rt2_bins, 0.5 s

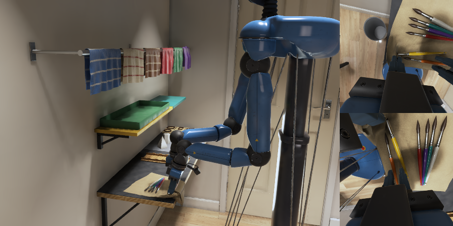R 425 47 797, 1 7 -100, 100 -2 1, 18. L 413 173 803, 26 0 -97, -2 -100 0, 2. Base. Camera 106 1441 1468, 24 -95 -22, -97 -25 2

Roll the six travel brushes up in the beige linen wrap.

0 128 129 127 128 130 128 205 128 128 128 128 128 128 255 128 128 128
